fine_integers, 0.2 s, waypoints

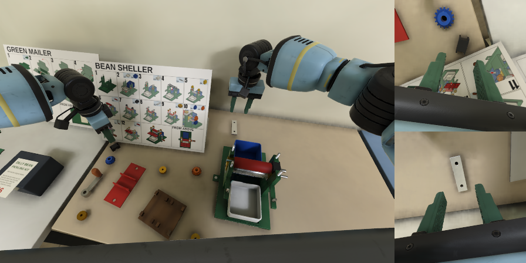R 631 -188 914, -1 3 -100, 18 98 3, 43. L 552 296 885, 0 0 -100, 77 64 1, 42. Base. Head -3 50. Camera 171 -5 1344, 64 -3 -77, -5 -100 0
63088,-18808,91402,-2783,-31171,-496,4326,55199,29624,88497,13405,28377,65,4195,0,0,0,-494,8794

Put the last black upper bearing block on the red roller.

64216,-18228,98023,-2865,-31494,-1012,4326,55447,29653,88885,13395,28353,78,4195,143,-16,0,-493,8800
